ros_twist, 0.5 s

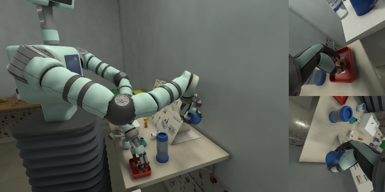R 603 -159 1093, 74 10 -67, -63 45 -63, 47, tips 13 9 105, 18 68 105, 3 69 106. L 334 -223 938, 0 0 -100, -59 81 0, 26, tips 13 -20 104, 18 -59 105, 3 -59 105. Base. Camera 311 -740 1403, 11 95 -30, 99 -13 -4

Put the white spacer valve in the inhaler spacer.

right_twist: {linear: {x: 0.000, y: 0.000, z: 0.000}, angular: {x: 0.00, y: 0.00, z: 0.00}}
right_gripper: {position: 0.032}
right_thumb: {thumb_x: 0.000, thumb_y: 0.000, thumb_z: 0.000}
right_index: {index_x: 0.000, index_y: 0.000, index_z: 0.000}
right_middle: {middle_x: 0.000, middle_y: 0.000, middle_z: 0.000}
left_twist: {linear: {x: -0.004, y: 0.016, z: 0.047}, angular: {x: 0.00, y: 0.00, z: 0.06}}
left_gripper: {position: 0.026}
left_thumb: {thumb_x: 0.000, thumb_y: 0.000, thumb_z: 0.000}
left_index: {index_x: -0.002, index_y: 0.000, index_z: 0.000}
left_middle: {middle_x: 0.000, middle_y: 0.000, middle_z: 0.000}
cmd_vel: {linear: {x: 0.000, y: 0.000}, angular: {z: 0.000}}
